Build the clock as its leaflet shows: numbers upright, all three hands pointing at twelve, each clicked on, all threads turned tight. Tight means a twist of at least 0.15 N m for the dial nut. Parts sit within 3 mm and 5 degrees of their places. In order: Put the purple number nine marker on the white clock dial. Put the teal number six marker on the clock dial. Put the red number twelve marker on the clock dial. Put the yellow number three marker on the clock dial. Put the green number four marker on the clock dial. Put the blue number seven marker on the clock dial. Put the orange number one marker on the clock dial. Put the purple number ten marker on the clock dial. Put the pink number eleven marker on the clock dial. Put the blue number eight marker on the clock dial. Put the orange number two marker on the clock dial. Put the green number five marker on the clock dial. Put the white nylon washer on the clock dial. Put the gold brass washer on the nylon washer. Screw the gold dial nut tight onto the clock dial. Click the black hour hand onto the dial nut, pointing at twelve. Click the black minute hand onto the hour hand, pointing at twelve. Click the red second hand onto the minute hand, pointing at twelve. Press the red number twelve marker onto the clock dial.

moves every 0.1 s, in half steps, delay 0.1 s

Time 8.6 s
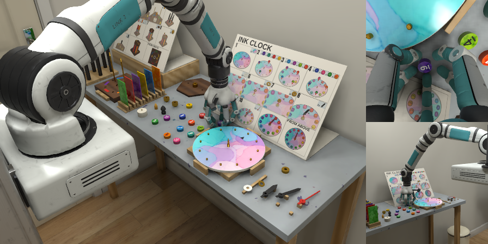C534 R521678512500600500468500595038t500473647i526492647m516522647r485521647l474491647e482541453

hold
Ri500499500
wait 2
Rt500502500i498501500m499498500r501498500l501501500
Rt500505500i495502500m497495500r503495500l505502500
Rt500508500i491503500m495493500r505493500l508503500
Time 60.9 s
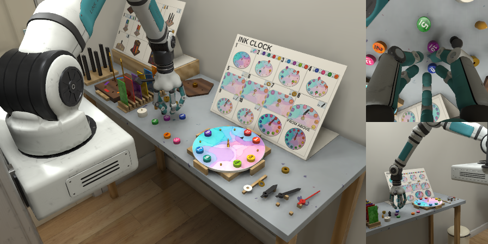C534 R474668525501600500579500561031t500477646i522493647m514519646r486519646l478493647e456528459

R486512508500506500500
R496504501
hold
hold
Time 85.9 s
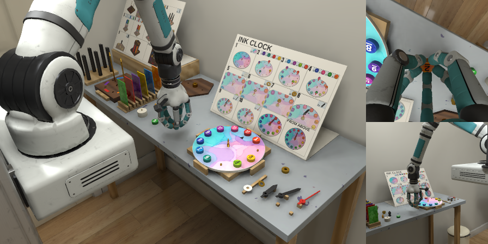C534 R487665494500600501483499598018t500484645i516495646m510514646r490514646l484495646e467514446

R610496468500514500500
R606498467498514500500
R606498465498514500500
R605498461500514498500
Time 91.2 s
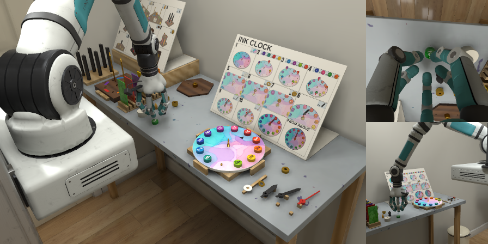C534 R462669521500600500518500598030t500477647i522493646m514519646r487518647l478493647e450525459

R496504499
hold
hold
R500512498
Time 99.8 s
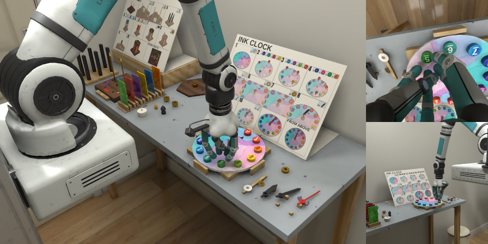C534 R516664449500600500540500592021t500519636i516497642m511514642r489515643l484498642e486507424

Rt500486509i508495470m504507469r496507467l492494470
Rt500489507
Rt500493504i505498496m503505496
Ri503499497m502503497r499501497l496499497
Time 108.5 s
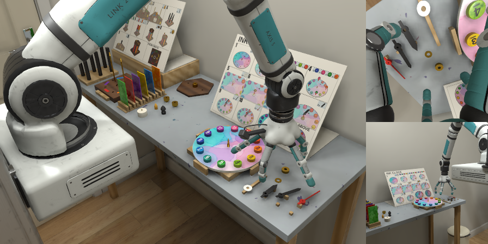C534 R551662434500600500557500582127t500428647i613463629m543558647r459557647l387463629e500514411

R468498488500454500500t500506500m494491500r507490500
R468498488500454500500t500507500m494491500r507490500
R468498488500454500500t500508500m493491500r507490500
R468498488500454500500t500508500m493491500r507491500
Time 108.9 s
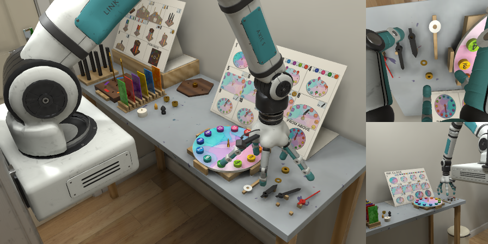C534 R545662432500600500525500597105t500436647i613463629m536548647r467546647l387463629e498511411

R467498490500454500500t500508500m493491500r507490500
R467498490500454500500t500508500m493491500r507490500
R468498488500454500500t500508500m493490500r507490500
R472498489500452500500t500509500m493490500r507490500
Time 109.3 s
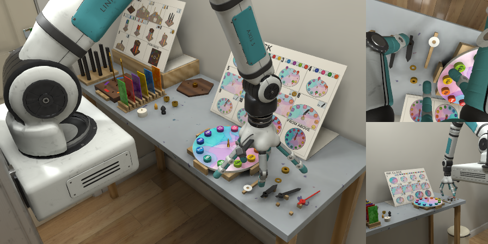C534 R538662430501600500490500600081t500445647i613463629m528538647r475535647l387463629e496509410

R473498491500454502500t500510500m493490500r507490500
R479498492500462502500t500511500m493490500r507490500
R485500493500472500500t500511500m493490500r507490500
R493504497500484500500t500511500m492490500r503495500
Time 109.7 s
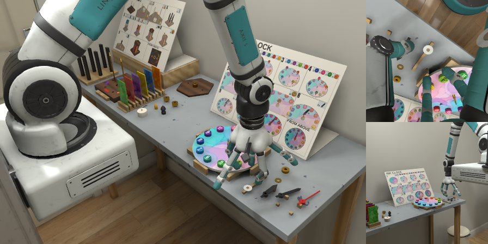C534 R533662428500600500462500592054t500458647i613463629m520527647r482524647l387463629e495507410

R496508497t500511500m496495500r503495500
R498510498t500511499m497496499
R498510498t500512499
R498510498t500504498i499500501m496495498r503496498l501500501
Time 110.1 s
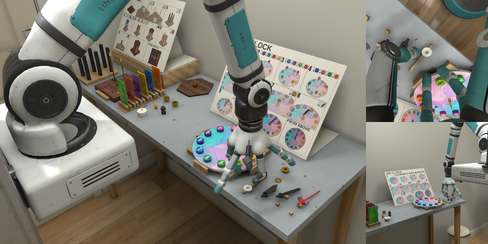C534 R533664428500600500460500592037t500471646i613463629m515521647r485520647l387463629e496509410

R498508498t500510495i497501503m492489494r508490494l505502504
R500506500t500500501i500501500m500499500r500501500l499500500
R500508500t500500501m500499500r501500500l499500499
R498508498t500506498i499500501m497496498r503496498l501500501
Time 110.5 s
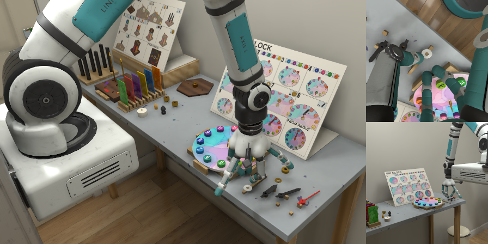C534 R533666428500600500460500592027t500475646i611464631m512516645r488516645l389464630e497510411

R498506498t500499501i502499498m502504501r498503501l499499499
Rt500501500m501501500r499501500
Rt500497503m504506503r496506503
hold
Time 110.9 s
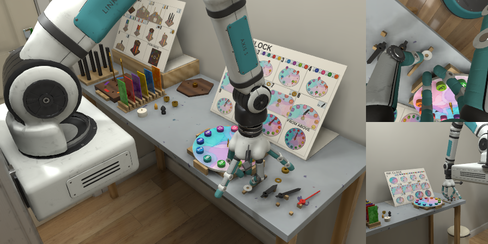C534 R533667428500600500460500592028t500477645i611464631m512517645r488517645l388463630e497511411

Ri502499498
R500502498
R500516498
R500528498
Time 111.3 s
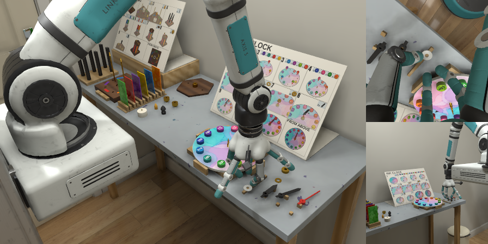C534 R533669428500600500460500592032t500476647i613463629m514519647r486519647l388463629e498512412

R498532498
R498528498502500498500
R498520498
R500512498
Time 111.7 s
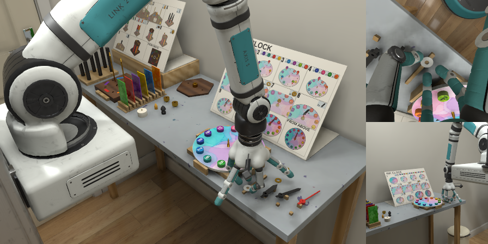C534 R533675428500600501460500592032t500476647i613463629m514519647r486519647l388463629e501517413

hold
R498500500
Rr500499500
Rt500504500m498497500r502496500
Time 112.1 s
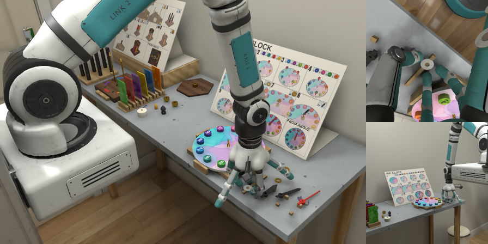C534 R533676428500600501460500592032t500476647i613463629m514519647r486519647l388463629e502518413

Rt500505500m497496500r503495500
Rt500505500m497496500
Rt500505500m497496500r504495500
Rt500505500m497496500r504495500
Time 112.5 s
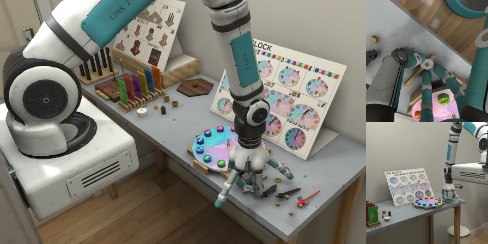C534 R533676428500600501460500592021t500482647i613463629m511516647r489515647l388463629e502518413

Rt500505500m497496500
Rt500505500m497495500r504495500
Rt500502499m499498499r502498499
Rt500504497i499501501m497496497r503496497l502501502
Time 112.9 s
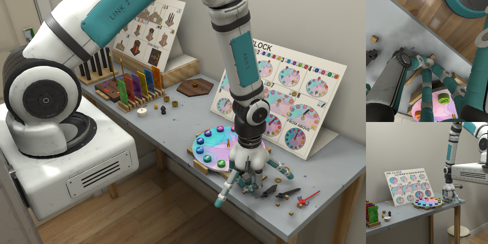C534 R533676428500600501460500592014t500486647i613463629m509513648r492511648l388463629e502517413

Rt500505496i496502504m497496496r503495496l506502505
Rt500506497i494502505m496496497r504495496
Rt500505498i494502505m497496498r504495497l506502505
Ri494502505r503495497l506502505
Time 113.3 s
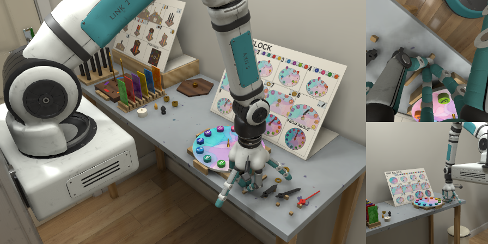C534 R533676428500600501460500592009t500488645i607465634m508511646r493510646l393465634e502517413

Ri494502505l506502505
Ri494502505l506502504
R498496498i494502504l506502504
R498486498i497501502l506502504
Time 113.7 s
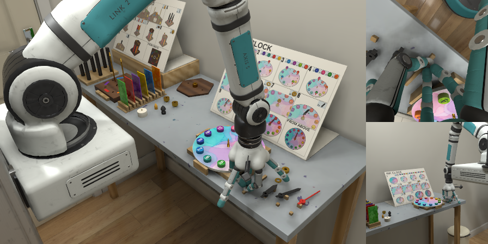C534 R533676428500600501460500592008t500488646i601467639m508510646r493509646l400467639e502517413

R500474498500502500500l506502504
R500464500500506500500i497501502l506502504
R495452513500508500500
R489442535500508500500
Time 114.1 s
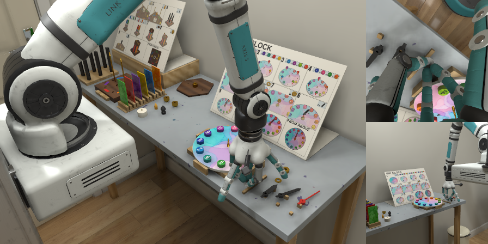C534 R533668429500600501463500593008t500488646i598468641m508510646r494509646l407469644e498512412

R486446563500510500500l500501500
R482464586500512500500
R479484602500510502500
R478494606500510502500
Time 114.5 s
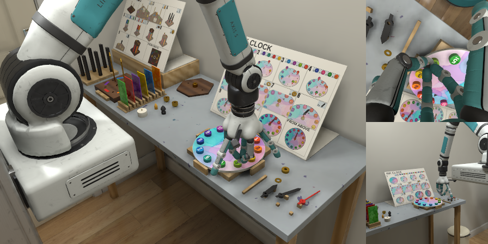C534 R529660447500600500470500596008t500488646i597469642m508510646r494509646l407470644e490508420

R479498600500510500500
R479500590502510500500i499500500l501500500
R482504572502510500500
R488510553502508500500
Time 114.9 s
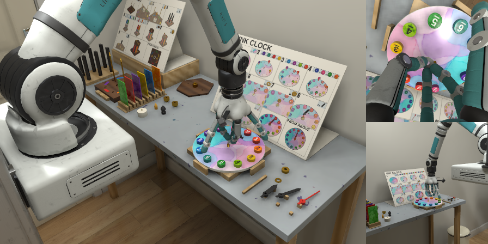C534 R525661467500600500478500598008t500488646i595469642m508510646r494509646l408470644e486512430

R494508531502506500500i497501501l502500501
R498504512i496501502l503501501
hold
Ri496501502
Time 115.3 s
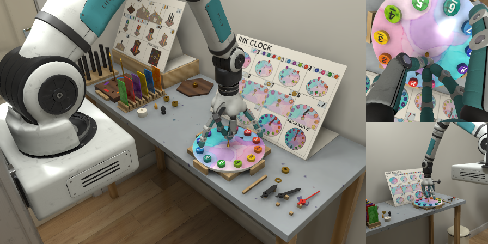C534 R524662471500600500481500598008t500488646i592470644m508510646r494509646l411471645e485514432

hold
R499502496
R499506496
R500514498
R500520498
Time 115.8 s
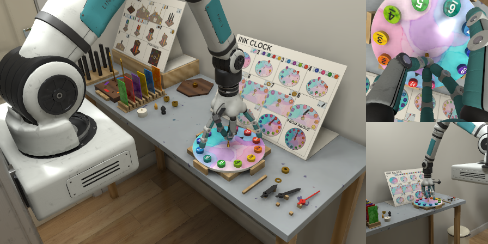C534 R524663471500600500481500598008t500488646i590471645m508510646r494509646l411471645e486515433

R500520498
R500518498
R498518498
R499516496
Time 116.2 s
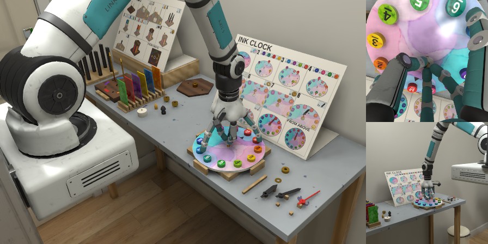C534 R524668471500600500481500598008t500488646i590471645m508510646r494509646l411471645e488518434

R500512498
R500508498
hold
hold
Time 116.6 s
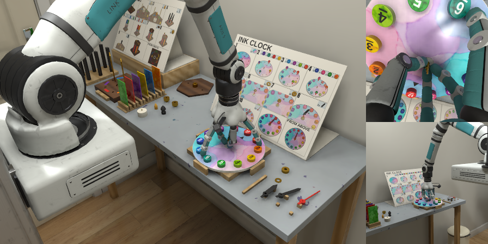C534 R524671471500600500481500598008t500488646i590471645m508510646r494509646l411471645e488520435

R498498498
Rt500503498i502499499m498498498r502497498l497499499
Rt500497500i512496493m501503500r498503500l489496494
Rt500490501i517495489m505508501r494509501l480493487
Rt500488501i517495488m506509501r493510501
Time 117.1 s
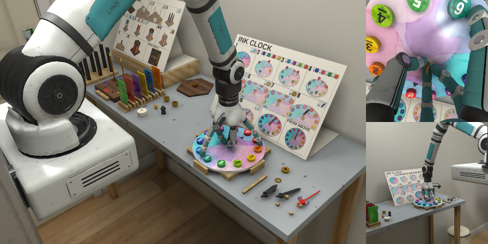C534 R524671471500600500481500598013t500485646i598468640m509512646r492511645l402468640e488520435

Ri512496491l488496491
Ri508497494l492498493
Ri505498496
Ri503499497r499501500
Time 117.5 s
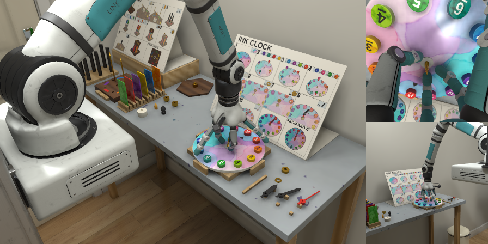C534 R524671471500600500481500598031t500476647i612463630m514519647r487519646l389464630e488520435

Ri501500499
Ri502499498
Ri502499498
R500496498i503499497
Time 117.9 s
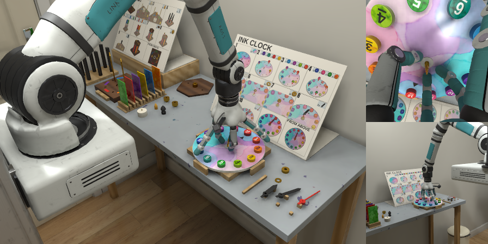C534 R524671471500600500481500598032t500476647i611463630m514519647r486519646l387464629e488520435

R500492498
R500484498
R499474496
R499466496
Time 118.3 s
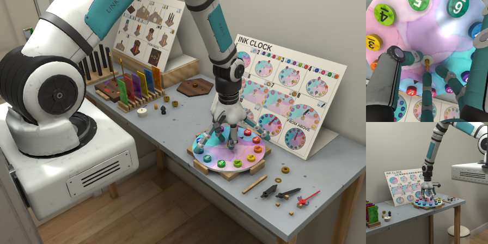C534 R524668471500600500481500598032t500476647i611464631m514519647r486519646l387464629e487518434

R498466498
R500470498
R508476491t500501500i501500499m499499500r500499500
R516480479500498500500t500505498i500501500m497497498r502497498l501500501
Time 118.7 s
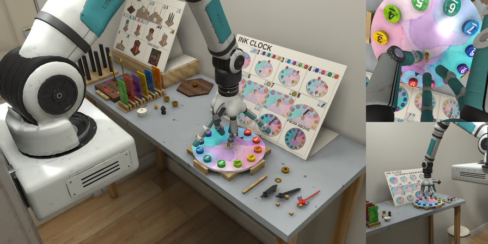C534 R525662471500600500481500598032t500476647i611464631m514519647r486519646l387464629e485513432

R534486460500488500500t500502500i502500498m499499500r501499500l500499500
R550492442500472500500t500502499i502499498m499498499r501499499l500500501
R562496428500456500500t500503499i501499499m498497499r502497499l502501502
R570496422500444500500t500499500i503499497m501500500r499501500l500500501
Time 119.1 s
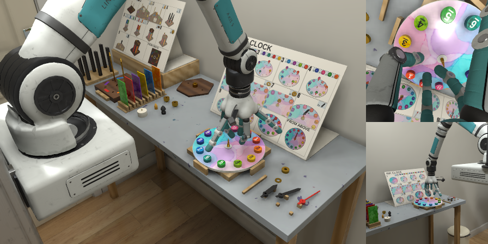C534 R535660460500600501462500592026t500479646i610464632m512517646r487517645l387463629e490512425

R572500418500438500500t500502499i501500499m499499499r501499499l502501502
R573502416500436498500t500498501i503499497m501502501r499501501l499499499
R565512423500436498500
R557526433498436500500
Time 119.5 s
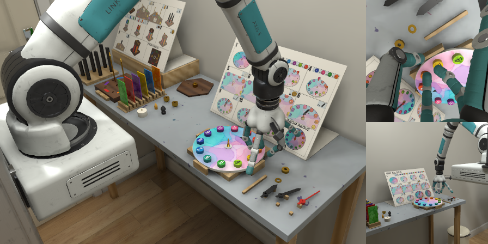C534 R550661443500600501424499565027t500479646i611464631m512517646r487518646l388463630e499515415

R541538455498442500500t500499501r500500501l499500499
R521542475500452498500
R506532491500468498500
hold
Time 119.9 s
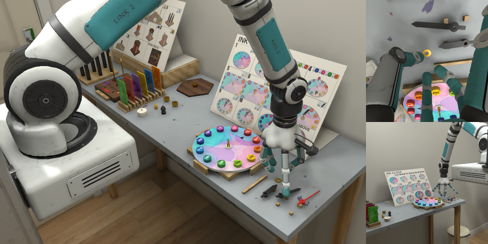C534 R556669436499600500406499534028t500478647i611464631m513518646r487518647l387463629e505522413

hold
R498498498
hold
hold
hold
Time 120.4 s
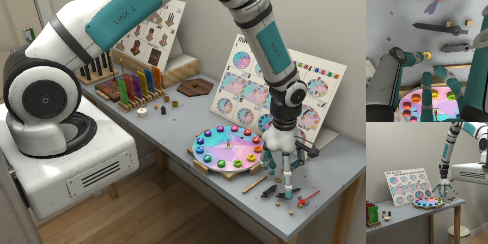C534 R556670436500600500406500533028t500478647i611464631m513518646r487518647l387463629e505522413

R498498502
hold
hold
hold
R500514498500498500500
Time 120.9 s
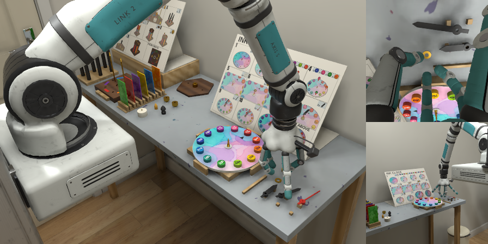C534 R556670437500600500406500534028t500478647i611464631m513518646r487518647l387463629e505522413

R500528498
R500532498
R500528498
R498522498
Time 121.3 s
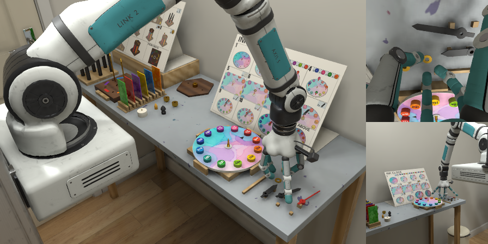C534 R556675436500600500405500533028t500478647i611464631m513518646r487518647l387463629e507527414

R498514498
hold
R498504498
Rt500501500m500499500r501498500
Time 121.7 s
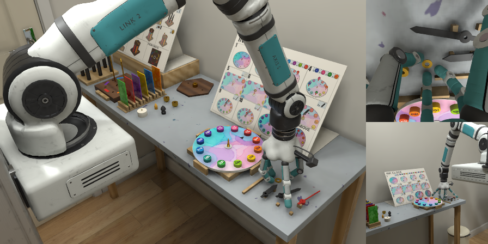C534 R556678436500600500405500533028t500479646i611464631m513518646r487518647l387463629e508528414

Rt500505500m498497500r503496500
hold
Rm497497500r503496500
Rt500505500m497496500r503496500
Rr503496500
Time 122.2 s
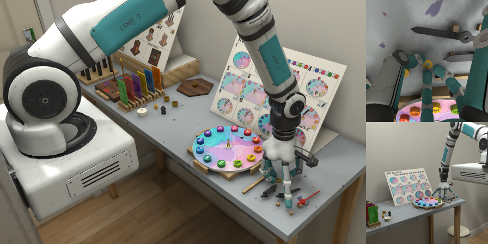C534 R557678436500600500405500533019t500483646i611464631m511515646r490514646l387463629e508528414

Rt500504500m498496500r503496500
Rt500505500m497496500r503496500
Rm497496500
Rt500501500i501500499m499499500r500499500
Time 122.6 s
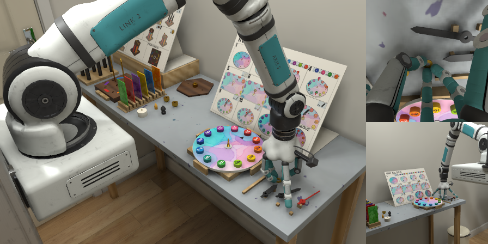C534 R556678436500600500405500533009t500488646i611464630m508511647r493510647l387463629e508528414

Rt500504498i499500500m497497498r503496498l503501502
Rt500506497i496501503m496495497r505495497l506502505
Rt500506497i494502505l506502505
Ri494502504l506502505
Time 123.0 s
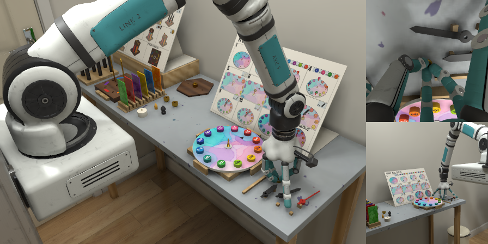C534 R556678436500600500405500533004t500491646i606465635m507508646r494508646l391465632e508528414

Ri496501503l506502505
Ri498501501l506502505
Rl506502504
R498502498i501500499l506502504
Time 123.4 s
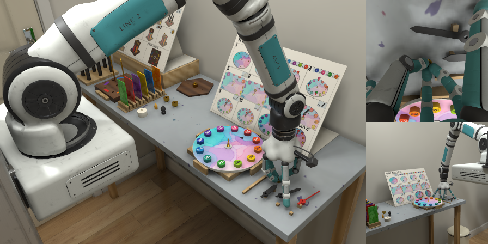C534 R556678436500600500405500533004t500491646i598468641m507508646r494508646l397467637e508528414

R498496498l507502504
R498486498l507502504
R498474498l507502504
R498460502l506502503
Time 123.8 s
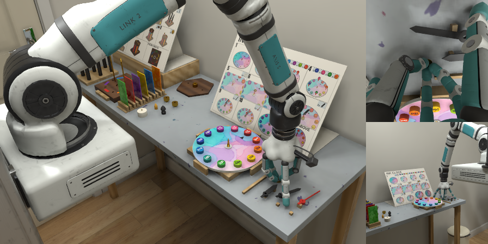C534 R556676436500600500405500533004t500491646i595469643m507508646r494508646l405469642e507526414

R488446508l505502503
R478436520
R462442540
R446458557
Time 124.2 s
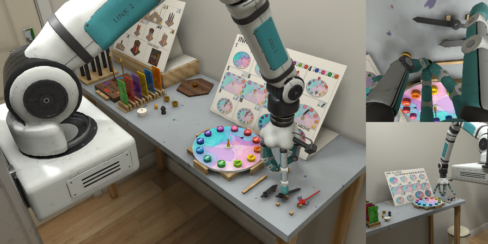C534 R553665440500600500406500533004t500491646i595469643m507508646r494508646l410471645e500516415

R436478567
R432490571
R432496571
R434498569
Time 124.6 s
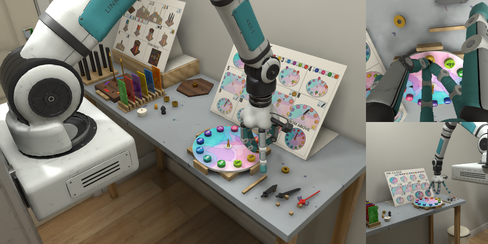C534 R539660455500600500405500533004t500491646i595469643m507508646r494508646l411471645e492513423

R439502564502498500500
R445504557
R457506543
R470508529
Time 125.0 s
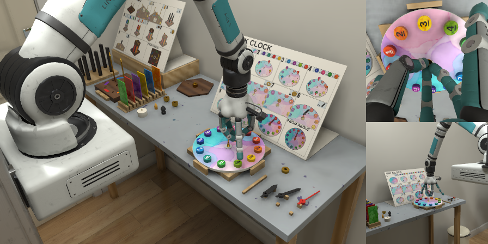C534 R527661468500600500405500532004t500491646i595469643m507508646r494508646l411471645e486513431

R483506513
hold
hold
hold
